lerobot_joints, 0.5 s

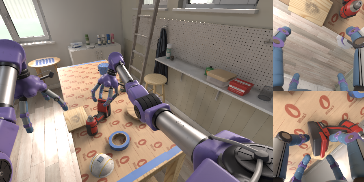R joints 67 15 38 86 -139 -32, 769 -319 1035, 0 44 -90, 15 89 43, 78, tips 0 -49 179, 51 3 179, 0 49 178, -49 0 178. L joints 75 -21 40 62 -157 151, 737 6 1139, 0 0 -100, -42 -91 0, 195, tips 0 110 179, 110 0 179, 0 -110 179, -110 0 179. Camera 89 -55 1551, 66 -52 -54, -62 -78 0
{"right_j1.pos": 66.7, "right_j2.pos": 14.5, "right_j3.pos": 37.6, "right_j4.pos": 85.9, "right_j5.pos": -138.8, "right_j6.pos": -32.2, "right_grip.pos": 40, "right_thumb_x.pos": 0.0, "right_thumb_y.pos": -48.6, "right_thumb_z.pos": 178.9, "right_index_x.pos": 51.4, "right_index_y.pos": 3.4, "right_index_z.pos": 179.3, "right_middle_x.pos": 0.4, "right_middle_y.pos": 49.1, "right_middle_z.pos": 178.4, "right_ring_x.pos": -48.6, "right_ring_y.pos": -0.3, "right_ring_z.pos": 178.3, "left_j1.pos": 75.2, "left_j2.pos": -21.2, "left_j3.pos": 40.1, "left_j4.pos": 62.0, "left_j5.pos": -157.0, "left_j6.pos": 150.9, "left_grip.pos": 100, "left_thumb_x.pos": 0.0, "left_thumb_y.pos": 109.8, "left_thumb_z.pos": 178.8, "left_index_x.pos": 109.9, "left_index_y.pos": 0.0, "left_index_z.pos": 178.8, "left_middle_x.pos": 0.0, "left_middle_y.pos": -109.9, "left_middle_z.pos": 178.8, "left_ring_x.pos": -109.9, "left_ring_y.pos": 0.0, "left_ring_z.pos": 178.8}

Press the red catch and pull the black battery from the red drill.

{"right_j1.pos": 66.0, "right_j2.pos": 14.6, "right_j3.pos": 38.3, "right_j4.pos": 85.6, "right_j5.pos": -138.3, "right_j6.pos": -33.0, "right_grip.pos": 24, "right_thumb_x.pos": 0.0, "right_thumb_y.pos": -30.7, "right_thumb_z.pos": 179.0, "right_index_x.pos": 50.3, "right_index_y.pos": -0.4, "right_index_z.pos": 179.1, "right_middle_x.pos": 0.4, "right_middle_y.pos": 32.0, "right_middle_z.pos": 179.3, "right_ring_x.pos": -31.5, "right_ring_y.pos": -0.3, "right_ring_z.pos": 179.3, "left_j1.pos": 75.3, "left_j2.pos": -21.2, "left_j3.pos": 39.9, "left_j4.pos": 61.8, "left_j5.pos": -156.8, "left_j6.pos": 150.7, "left_grip.pos": 100, "left_thumb_x.pos": 0.0, "left_thumb_y.pos": 109.8, "left_thumb_z.pos": 178.8, "left_index_x.pos": 109.9, "left_index_y.pos": 0.0, "left_index_z.pos": 178.8, "left_middle_x.pos": 0.0, "left_middle_y.pos": -109.9, "left_middle_z.pos": 178.8, "left_ring_x.pos": -109.9, "left_ring_y.pos": 0.0, "left_ring_z.pos": 178.8}
